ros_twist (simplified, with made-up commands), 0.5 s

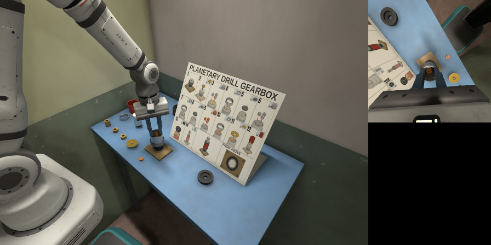R 436 -102 116, -6 -8 -99, -75 66 -1, 24. Base. Camera 35 -482 593, 66 42 -63, 51 -86 -3

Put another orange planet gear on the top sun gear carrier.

twist: {linear: {x: -0.052, y: 0.028, z: 0.025}, angular: {x: 0.04, y: -0.05, z: -0.72}}
gripper: {position: 0.024}
cmd_vel: {linear: {x: 0.000, y: 0.000}, angular: {z: 0.000}}
